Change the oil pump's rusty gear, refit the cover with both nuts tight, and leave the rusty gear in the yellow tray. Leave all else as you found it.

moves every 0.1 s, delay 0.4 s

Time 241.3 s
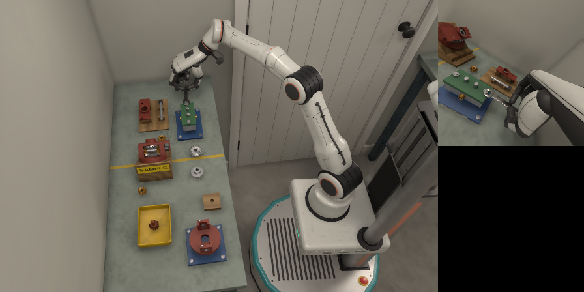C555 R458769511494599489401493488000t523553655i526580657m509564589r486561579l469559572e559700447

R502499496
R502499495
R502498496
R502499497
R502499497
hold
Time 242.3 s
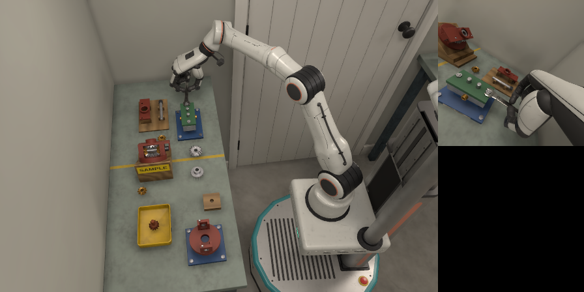C555 R459769509494599489401493488000t523553655i526580657m509564589r486561579l469559572e560699446

R502497499506501502500t501509495i502492496
R502497498505501502500
hold
R502499499
hold
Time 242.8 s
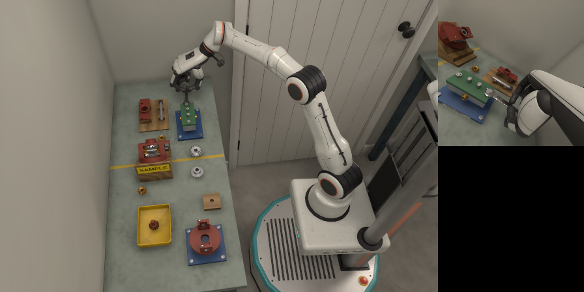C555 R459769510492599493401492488000t523553655i526581657m509564589r486561579l469559572e562696443

hold
hold
Rt500506497l501499502
hold
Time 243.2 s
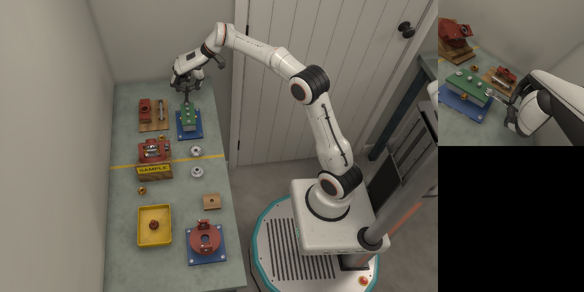C555 R460769510492600495401491489000t523553655i526581657m509564589r486561580l469559573e563695442

hold
Rl501499501
hold
Rt500504498
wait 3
R505499499500506500500l501498502
R510499499500513500500
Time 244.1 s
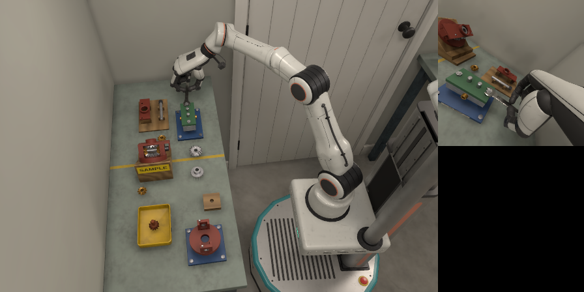C555 R460769510492600495401491489000t523553655i526580657m509564589r486561580l469557574e563695442

R512497498501515500500l501498502
R511498497501514500500l501498502
R511498497500514500500
R511498496500514500500
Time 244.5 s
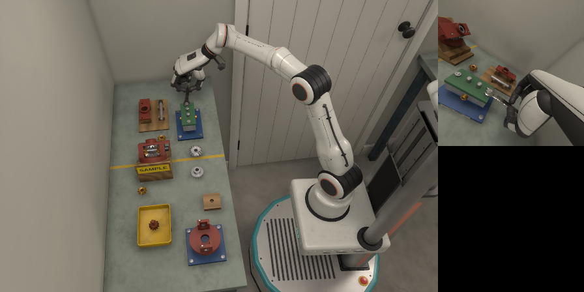C555 R461769510491600495400491498000t523552655i526580657m509564589r486561580l469556575e565693439

R511498495501514500500
R510498496501513499500
R509498502500509499500
R509499508500504500500
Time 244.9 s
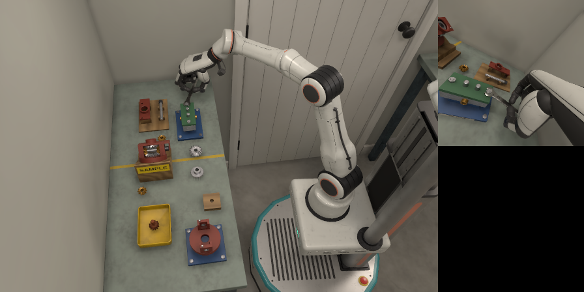C555 R466769509490599497402491520000t523552655i526580657m509564589r486561580l470554577e571687432

R512498513501504500500
R515498515501506500500
R520497514501510500500
R525498511500514499500
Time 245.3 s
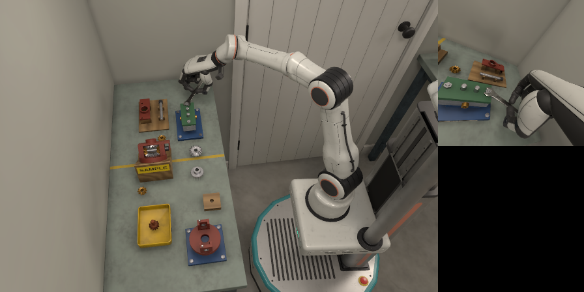C555 R469769509490599498406491534000t525553655i527580657m509564589r486561580l470554577e574684428

R528497506501516499500
R530498502501518499500
R528498495501519499500
R524499489500519499500
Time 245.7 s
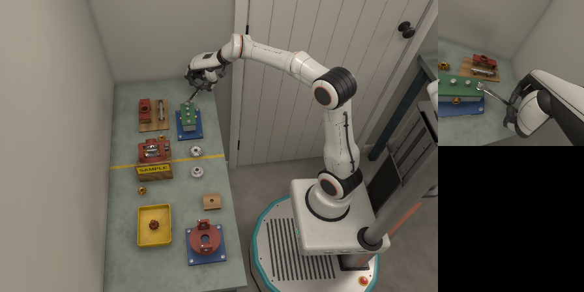C555 R476768514490600500412491547000t525553655i527580657m509564589r486561580l470554577e577683425

R519498486501518499500
R515498485501516499500
R513498484500515499500
R512499484500515499500
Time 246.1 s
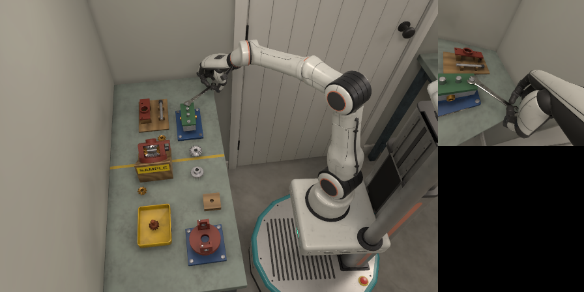C555 R486768513490599502429491570000t525553655i527580657m509564589r486561580l470554577e584679416

R510499485500513499500
R508499488500509499500
R506499493500505499500
R504499497500503499500
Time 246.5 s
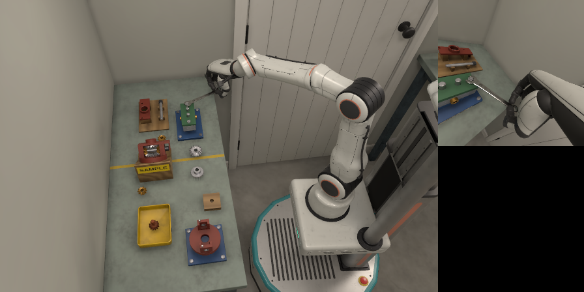C555 R491768506491599505447491584000t525553655i527581657m509564589r486561580l470554577e590677408

hold
hold
R503499498
R505499492500505500500
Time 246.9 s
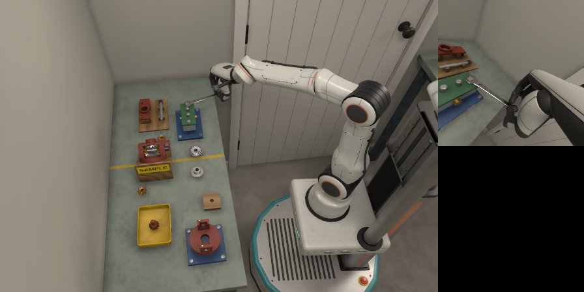C555 R493768504491599507456490589000t525553655i527581658m509564589r486561580l470554577e591677406

R507499486500510500500
R507499483501513500500
R507499483501513499500
R506499482501513499500
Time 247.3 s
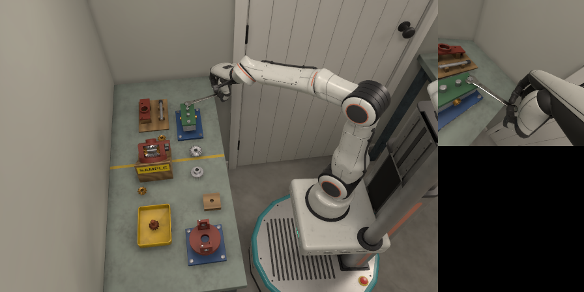C555 R493768502492599507458491590000t525553655i527581658m509564589r486561580l470554577e592677405

R505499482500513500500
R504499482500513500500
R503498483501512499500
R502498485500510499500
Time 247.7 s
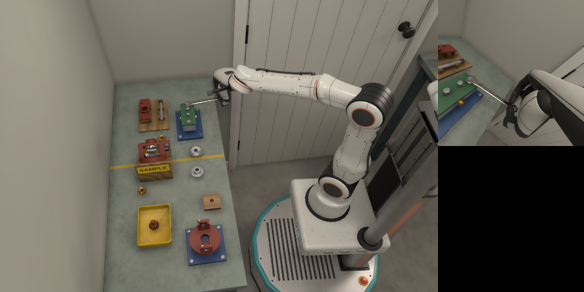C555 R495768496493599510476489596000t525553655i526581658m509564589r486561580l470554577e594677403

R502499489500507499500
R502499493500504500500
hold
hold
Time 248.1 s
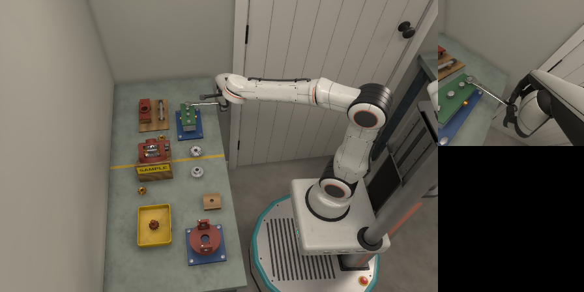C555 R495767490495599512493487599000t525553655i526582658m509564589r486561580l470554577e593677403

hold
R502499491500505499500
R501499484500510499500
R499499481500512500500
R499498482500512500500
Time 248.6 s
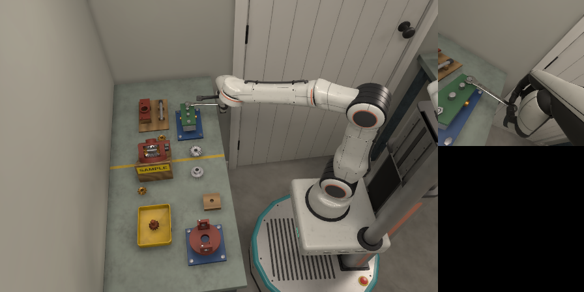C555 R495767489495599513497487599000t524553655i526582658m509564589r486561580l470554577e593677403

R499498485500510500500
R499499488500507499500
hold
hold
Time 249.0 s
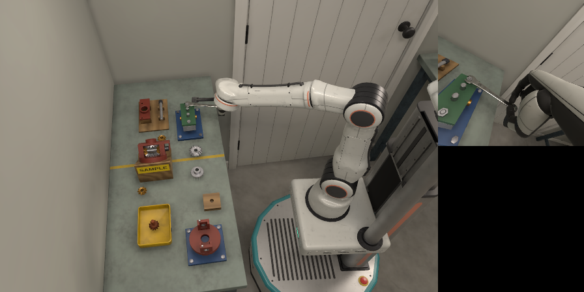C555 R495767484497599514511487599000t525554655i526582658m509564589r486561580l470554577e589677404

R501499495
hold
R501499496
R501499498500499500500
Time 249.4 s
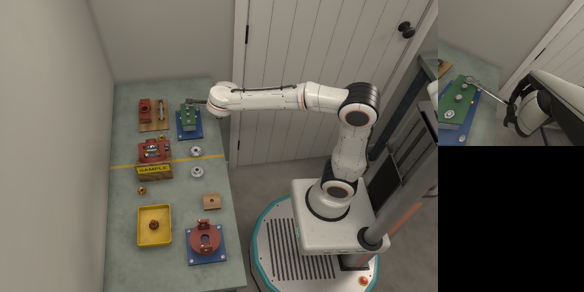C555 R495767481499599515519486597000t524554655i526583659m509564589r486561580l470554577e587678404

R499499500500497500500
R496499502499497500500
R491499504499497501500
R485499505498497501500
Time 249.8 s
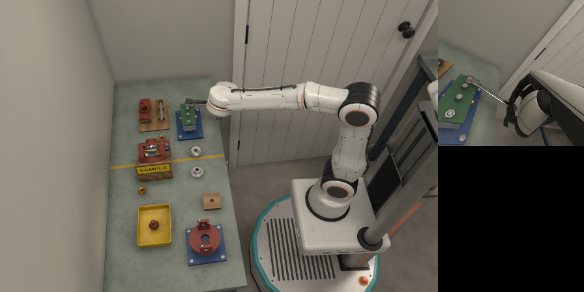C555 R494767481499599514518486597000t524553655i526583659m509564589r486561580l470554577e587678404

R482499505
R480499505498498500500i501493496
R480499505498498501500i501494497
R481499505499498501500
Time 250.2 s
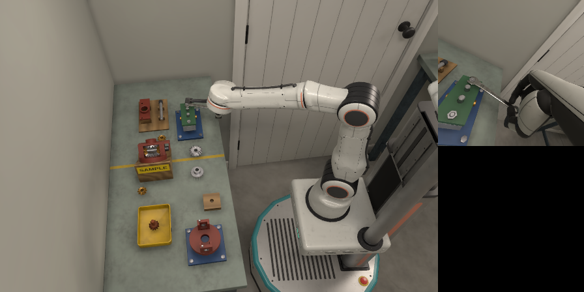C555 R491767483498599512514488598000t522553655i526580657m509564589r486561580l470554577e585678405

R482499504499498501500
R485499503499497501500
R488498503
hold
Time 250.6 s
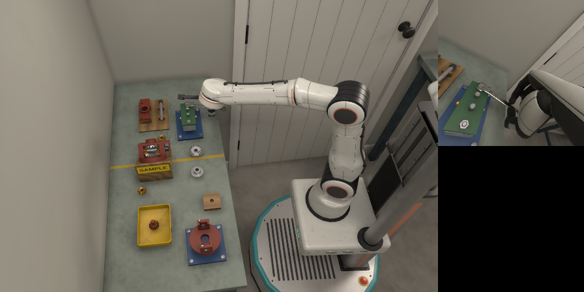C555 R484768486498599510512490599000t521552655i526580657m509564589r486561580l470554577e579679408

R496499500500499500500
hold
hold
R499498499t503502499i500498499m499498516r500496514l500502508
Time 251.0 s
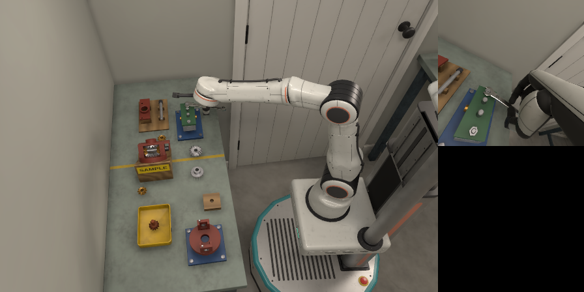C555 R480768487497600509510492599000t521552655i526580657m509564589r486561580l470554577e576680409

R500498499t503505498i500496498m499498514r500496512l500502506
R502499500t503507497i500494497m500500505r500499504l501503500
R504499500i501494497m500500495r500500496l502501496
R506498500r500500496l501501496
R507497500m500500496r500501496l501501497
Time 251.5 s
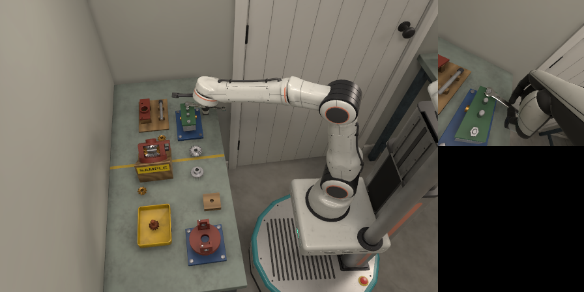C555 R479768487497600509509491599000t522552655i526580657m509561599r486558588l469555582e576680409

R506496500t500506497m500500496r500501496l500501497
R505493500m500500496r500501496l500501497
R503490500m500500496r499501496l500501497
R502487500
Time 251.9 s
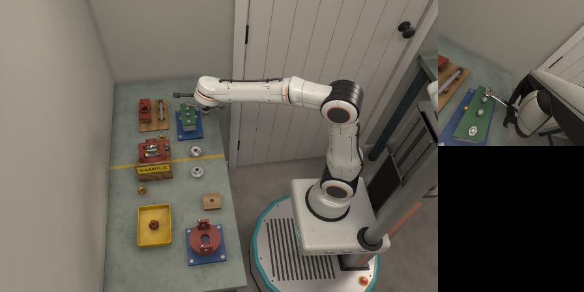C555 R481767487497600509509491599000t524553655i526580657m509561597r486557587l470557578e578679409

R502485499m500501497r499502498l500501498
R501484499
R500490500t499506497m500502498r500502498
hold
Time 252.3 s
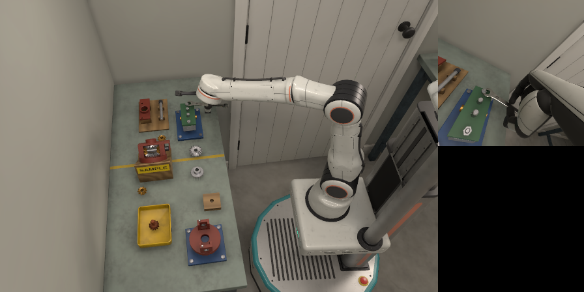C555 R482764487497600509509491599000t524553655i526580657m509561592r486559581l469558574e579679408

R501499500
hold
R501497499
R500491494
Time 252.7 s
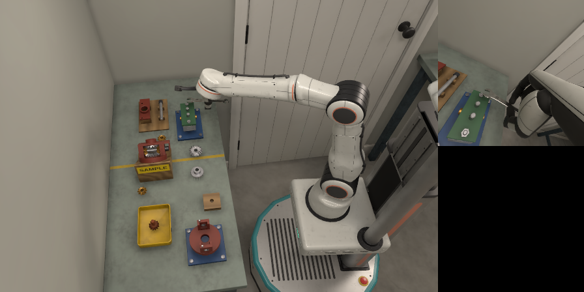C555 R482760487497600509509491599000t524553655i526580657m509563589r486561580l469559573e580679408

R499483486
R498480471500499500500
R496481458500498500500
R496482452499498499500
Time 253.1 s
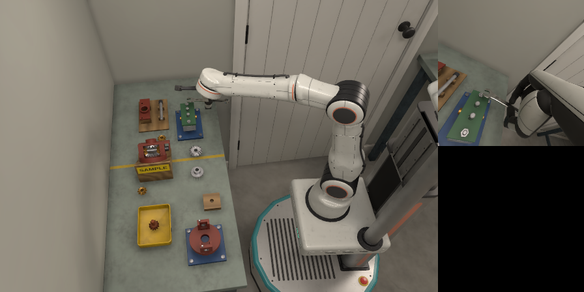C555 R483759487497600509509492599000t523553655i526580657m509564589r486561579l469559573e581679407

R496482451i501493496l500500499
R496482451499498499500
R496483451
R496483451498498500500
